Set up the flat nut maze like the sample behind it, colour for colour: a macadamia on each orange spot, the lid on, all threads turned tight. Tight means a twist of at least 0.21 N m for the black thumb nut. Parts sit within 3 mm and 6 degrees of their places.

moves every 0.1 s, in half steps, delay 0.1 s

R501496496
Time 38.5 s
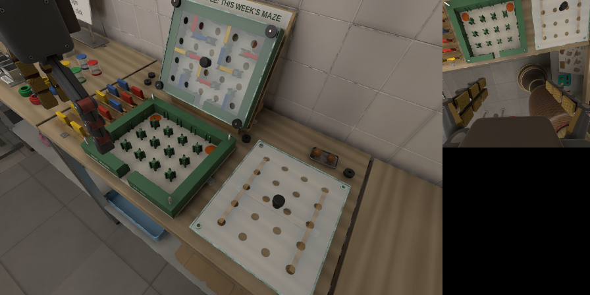C549 R453557311500600501575500433132e445437220

B502503500
B506511500
B511522500
B516533500
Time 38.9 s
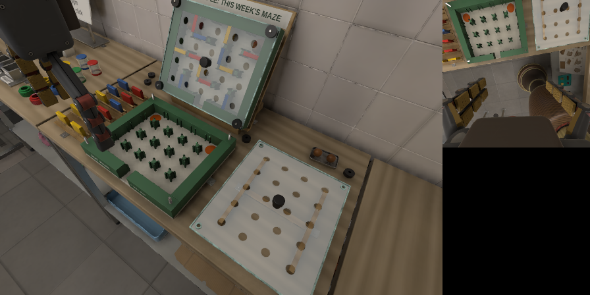C549 R453557313500600501575500433132e445438222

B521542500
B525550500
B528555501
B530559501
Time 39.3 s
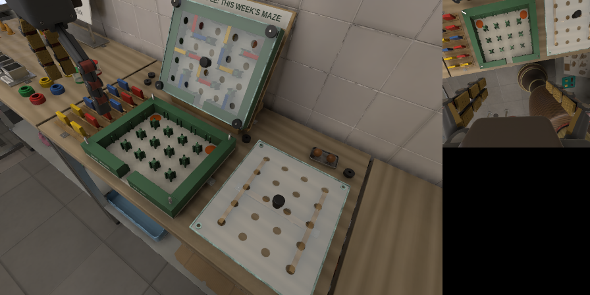C549 R445557334500600500575500433132e438438240

B531560500
B530558500
B528555500
R502496493 B525550500
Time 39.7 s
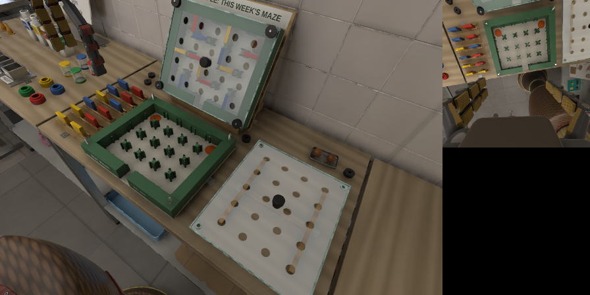C549 R435557360500600500575500433132e428438266

B521542500
B517532500
B511522500
B506511500
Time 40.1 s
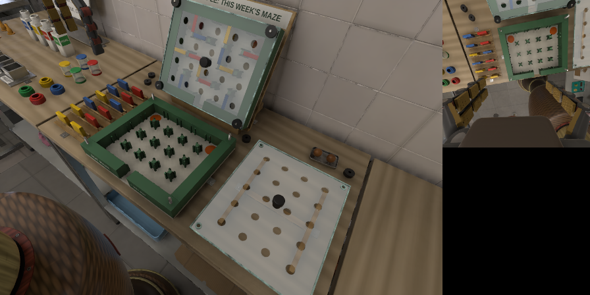C549 R428557377501600500575500433132e421437284

hold
hold
hold
hold
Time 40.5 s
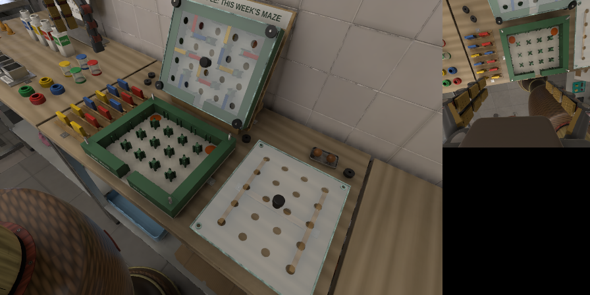C549 R428557378500600501575500433132e420437286

R495516517500508500460
R494536532500518500460
R492560549500534500460
R488578563500548500500
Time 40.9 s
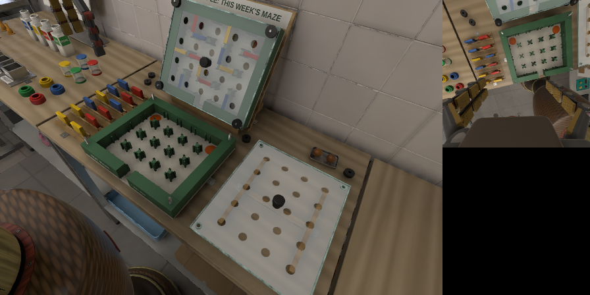C549 R427562383500600500568500427131e420439292

R485590573502560499460
R484592576502568499460
R485592573502572499460
R485590573502574499460
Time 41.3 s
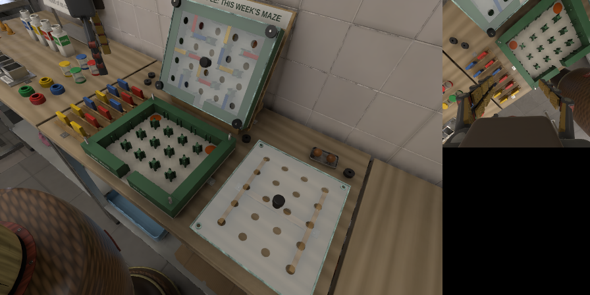C549 R424582399501600499529499404101e420448314

R486590575504576499460
R484592576504574499460
R485594573504570501460
R487590570504564501463
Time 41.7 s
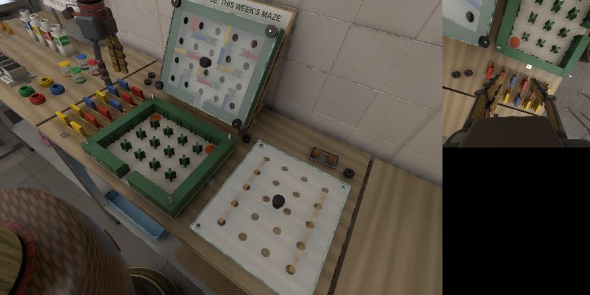C549 R420602416500600498476498403064e419463335

R489580559502550499500
R491568546502536499500
R495550527504520501500
R498534511504508501500
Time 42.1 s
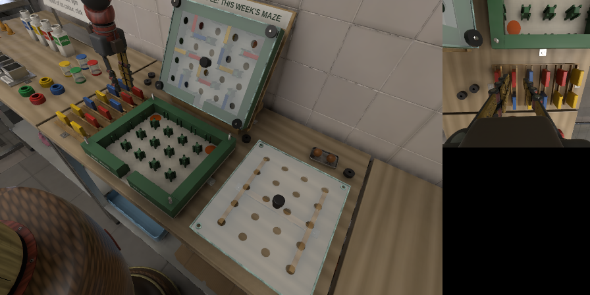C549 R418619428500600498445498416032e419479350

R501514502
R499502498
hold
hold
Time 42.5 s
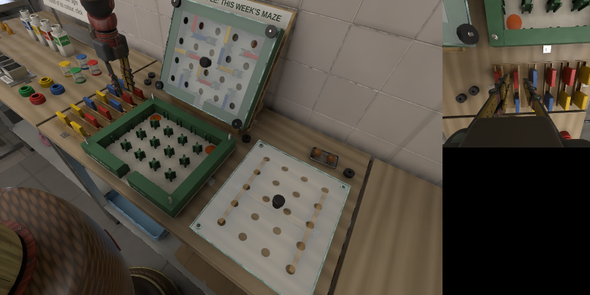C549 R418622429500600499444499417032e419482352

hold
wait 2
R501492496
hold
R501492496
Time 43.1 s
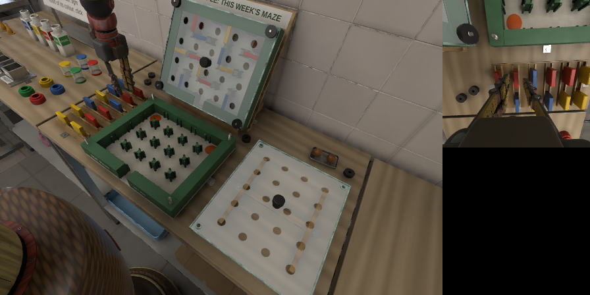C549 R418622429500600500444499417032e418482352

hold
hold
R497508497
R495518498
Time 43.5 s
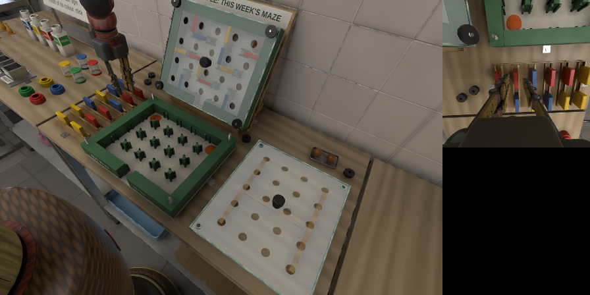C549 R418622429500600500444500417032e419482352

R495524498
R497520499
R501516496
R501510496
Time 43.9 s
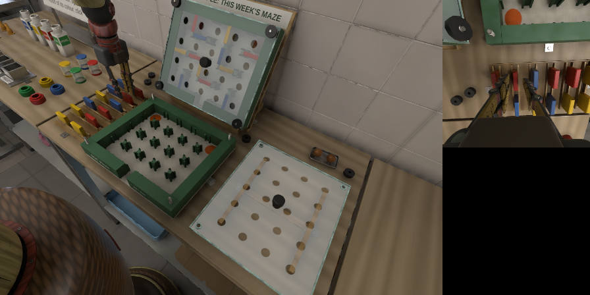C549 R417627429500600499444499417032e418485354

hold
hold
hold
R501496497500500500476
hold
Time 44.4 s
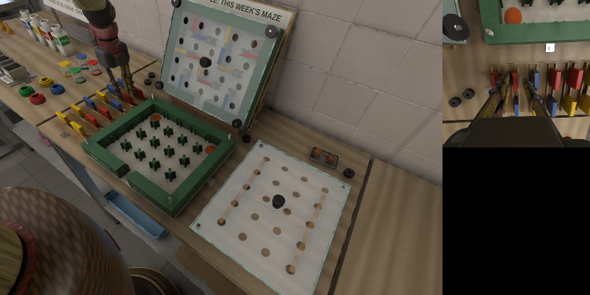C549 R417628429500600499444499417032e418486354

hold
hold
hold
hold
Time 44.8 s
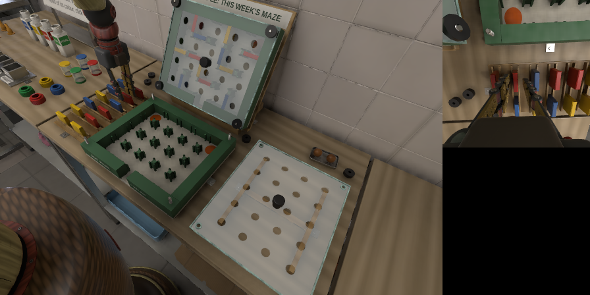C549 R417628429500600499444499417029e418486354

hold
hold
hold
hold
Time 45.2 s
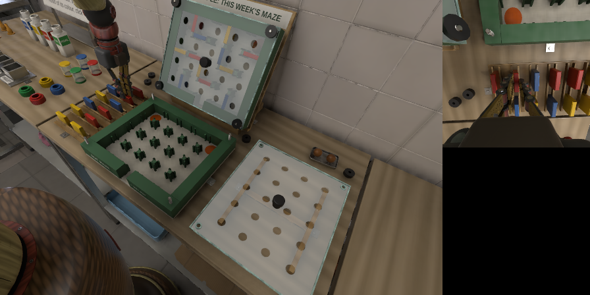C549 R417628429500600499444499417011e418486354

R499486498
R499466498
R502446495
R507438491
R516442486500498500500
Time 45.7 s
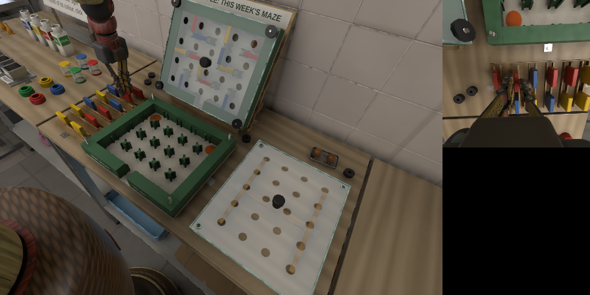C549 R417623429500600500444500417011e418482352

R528448477500492500500
R538458470500476500500
R549468464500454500500
R552478461500436500500
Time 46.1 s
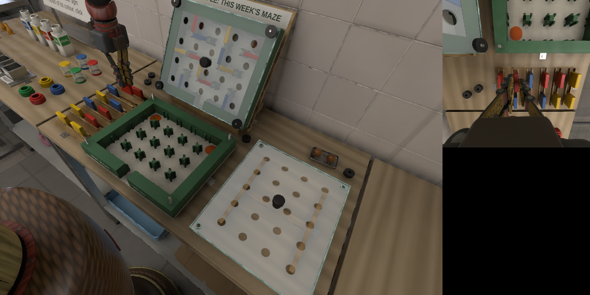C549 R423612425500600500451500413011e421474346

R550486461498430501500
R546490463500430500500
R545494465500430500500
R545494465500428500500
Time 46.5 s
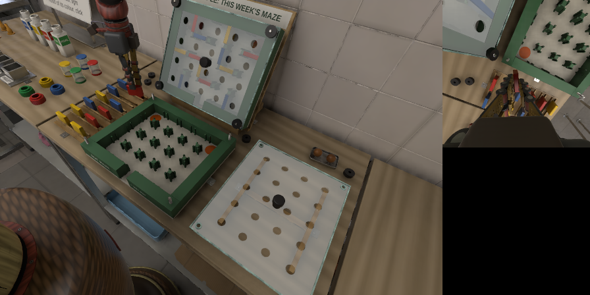C549 R433610418499600500497500400011e426470341

R544496463499428498500
R546498463500430500500
R548500462500430500500
R550504461500432500500
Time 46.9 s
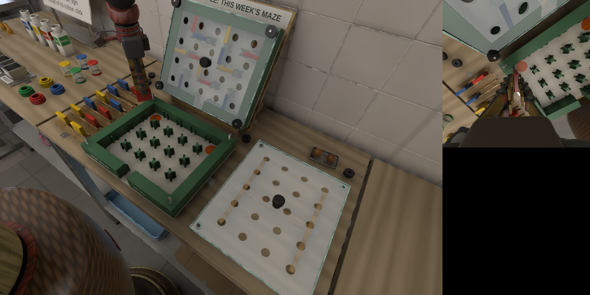C549 R443610411500600500547500412011e431467337

R552506461500436500500
R543512466500452500500
R527518476499474498500
R512516487
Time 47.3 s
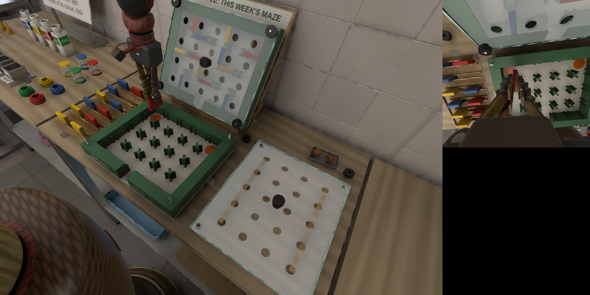C549 R453612403499600500580500440011e436467334

R502506495
hold
hold
R501496497
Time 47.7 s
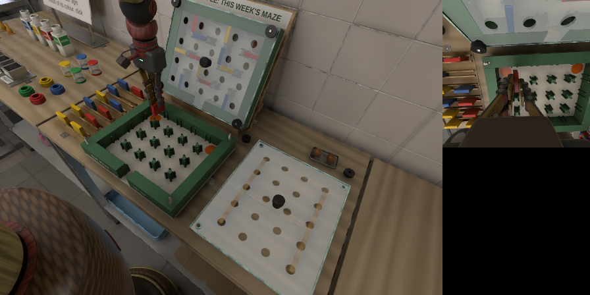C549 R455615402501600499583499444011e437468335

hold
hold
hold
hold
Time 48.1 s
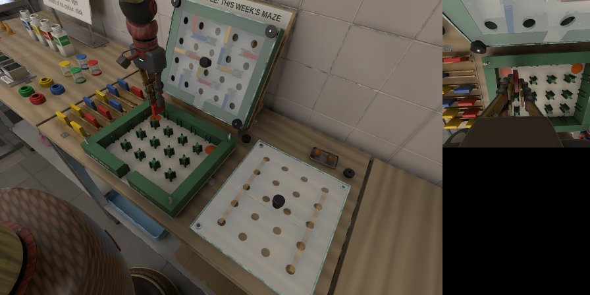C549 R455615402501600499582499443011e437468335

R499496498
R499498503
R498500507
R499502504
R500504500
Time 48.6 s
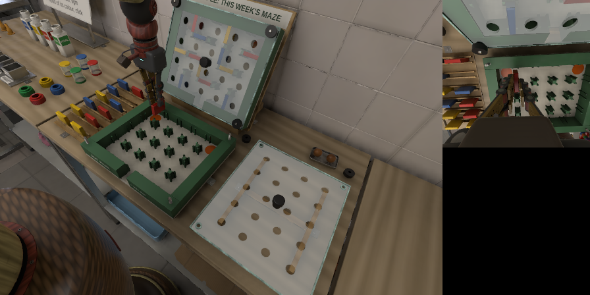C549 R455615404501600499582499443011e437468336

R499504496
R501506496
R501508496
R501508497
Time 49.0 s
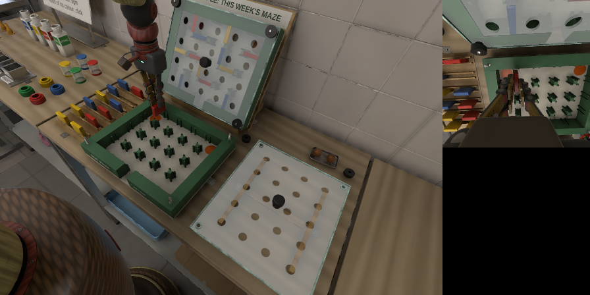C549 R455617404501600500582499443011e437469337

R500508500
R502508499
R501508497
R501506497
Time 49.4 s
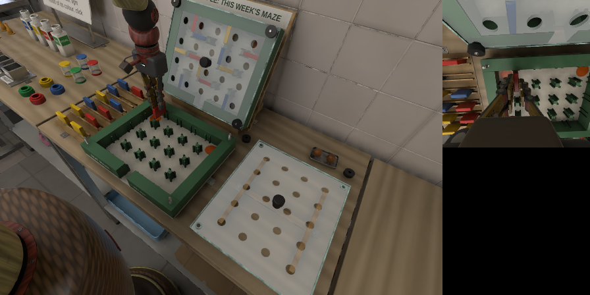C549 R455620404501600499582499443011e438471338

R499506498
R499506498
R499508498
R499508498
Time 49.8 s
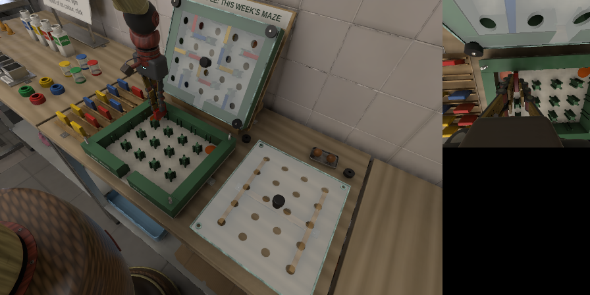C549 R455622404501600499583499444011e438472339

R499508498
R499508498
R499508498503500501500
R499508498
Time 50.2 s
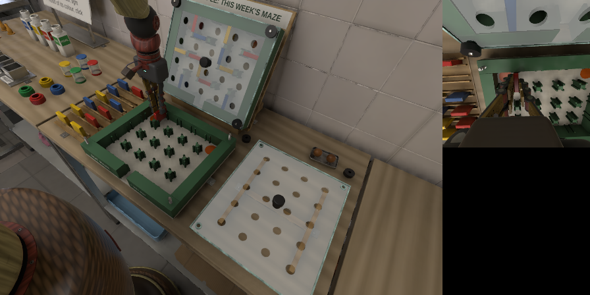C549 R455624404501600499583499444011e438474340

R501506497
R501506497
R501506497500500500500
R499506498
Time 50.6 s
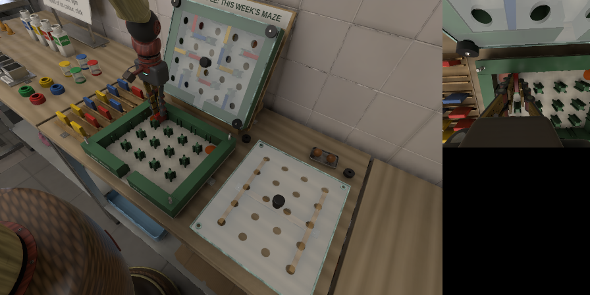C549 R455626404500600500583500444011e439475341

R499504498
hold
hold
R501496497
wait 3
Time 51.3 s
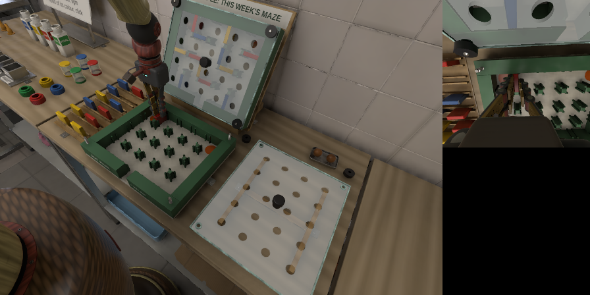C549 R455627404500600500583500444011e439476342

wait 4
R499496498500500500520
hold
hold
hold
R501496496
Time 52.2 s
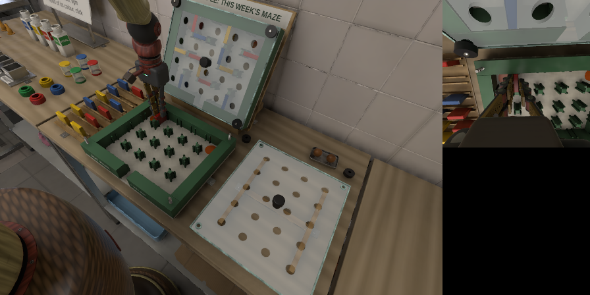C549 R455627404500600500583500444016e439476342

hold
hold
hold
R499492498
R499476498
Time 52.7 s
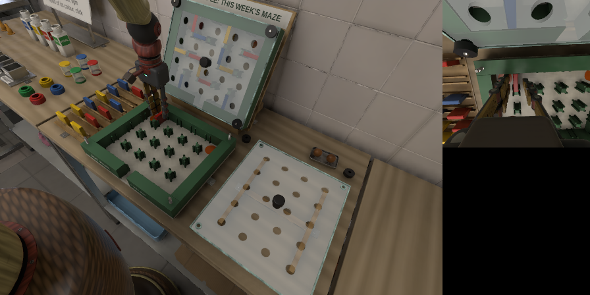C549 R455627404500600500583500444031e439476342

R492460496500502500500
R474452492500508500500
R450456486500518500500
R424466478500538500500
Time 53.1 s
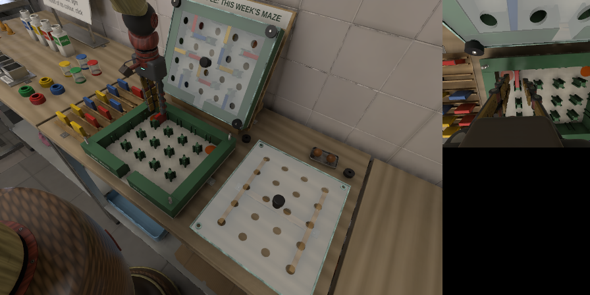C549 R453621404500600500581500442031e437472339

R405480472500558500500
R399488472500570500500
R402494473500574500500
R408496473500574500500
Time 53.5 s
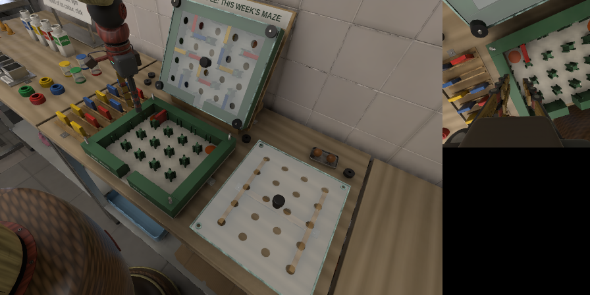C549 R434616399501600500554500416031e427466334

R412498472498574501500
R411496476501576502500
R409496475501576502500
R403498472501574502500
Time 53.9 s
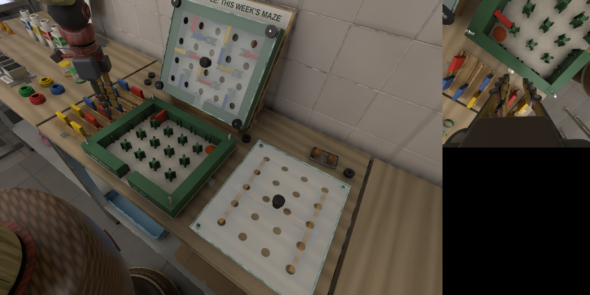C549 R415616393501600500503500400031e416464331

R401502471500570500500
R410506472500560500500
R424512478501546502500
R450518486501526502500
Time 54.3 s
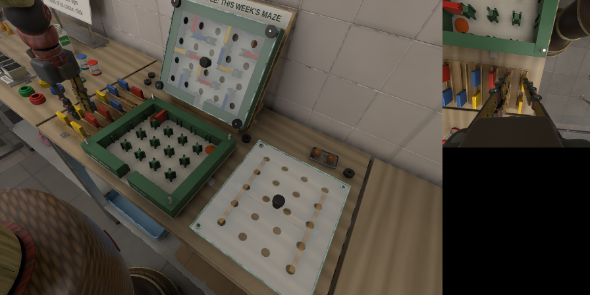C549 R395617388501600500455500411031e406463329

R476520492499510503500
R492510496
hold
hold
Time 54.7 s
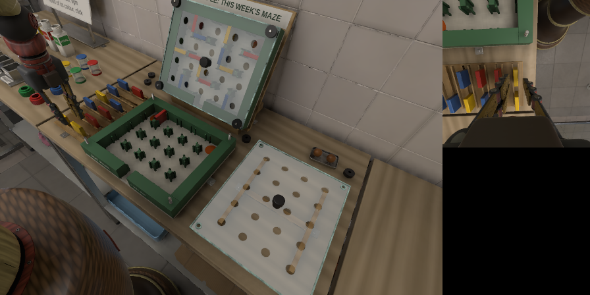C549 R388621386500600499444500417031e402466331

hold
hold
hold
R501500497
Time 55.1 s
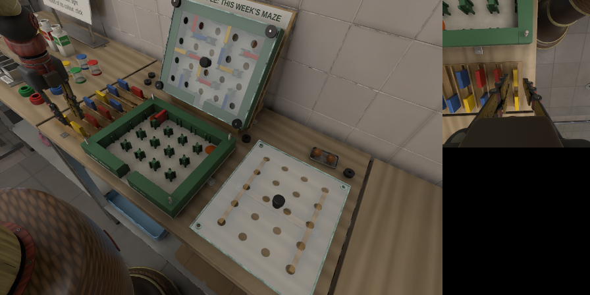C549 R388621386500600499444499417031e402465331

R501508497
R502518495
R502524495
R501524496
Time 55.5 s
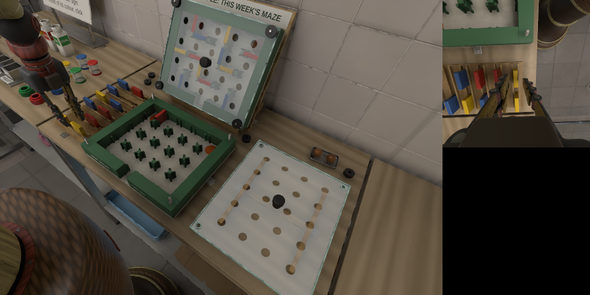C549 R388624386500600499445499417031e402467332

R501518496
R501510496
R499502498
hold
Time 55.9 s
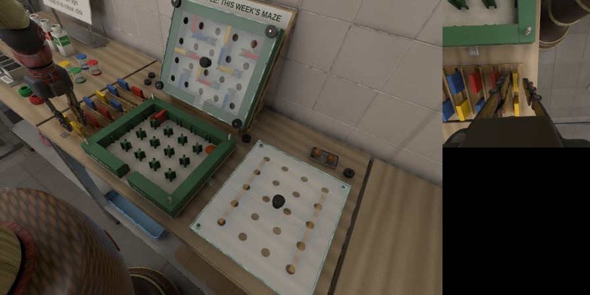C549 R388628386500600499445499417031e401470334

hold
hold
R501496497502500499477
hold
hold
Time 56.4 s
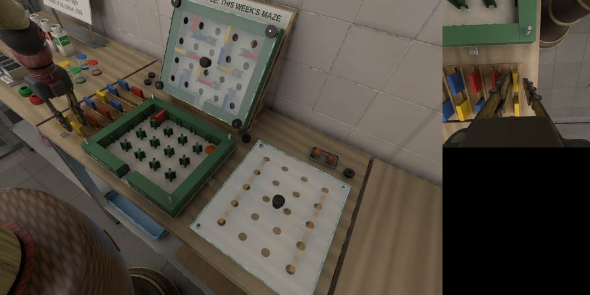C549 R388628386500600500444500417031e401470335

hold
hold
hold
hold
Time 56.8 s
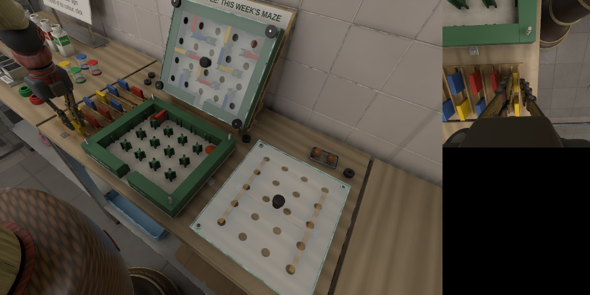C549 R388628386500600500445500417012e401470334

hold
R499484498500500500497
R499462498500500500497
R508438497500500500497
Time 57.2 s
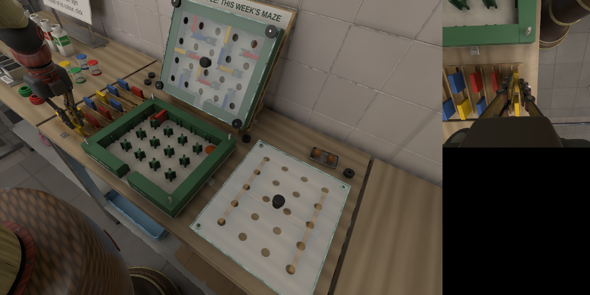C549 R388627386500600500444500417011e401469334

R521426495500500500497
R545430497500494500505
R571444498500480500500
R597464498498464501500
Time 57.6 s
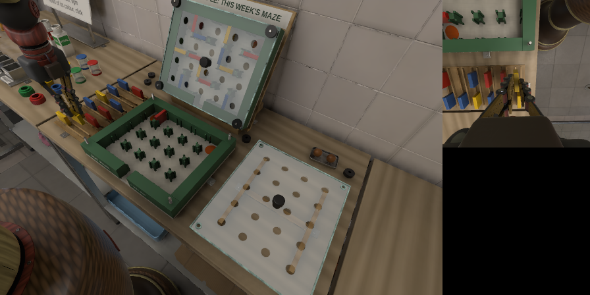C549 R395613386500600501447500415011e405461326

R618480497498448501500
R630490495499436498500
R631496494501428497500
R630498495501424497500
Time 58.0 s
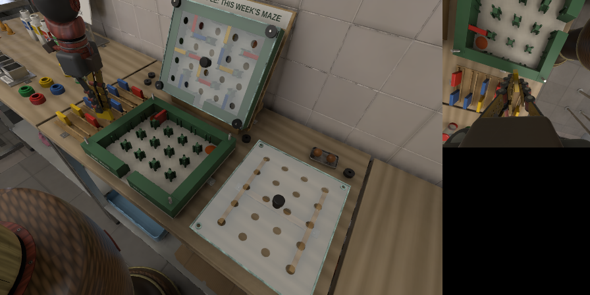C549 R419610386499600500485500401011e418458323

R628498496501422497500
R628498496499422498500
R630498495499422498500
R631498494502426499500
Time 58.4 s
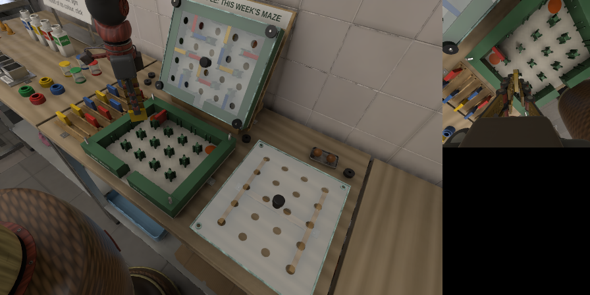C549 R446610386499600499540500408011e431458323

R631500494502430499500
R619504494501440497500
R601510497501454497500
R573516498501470497500
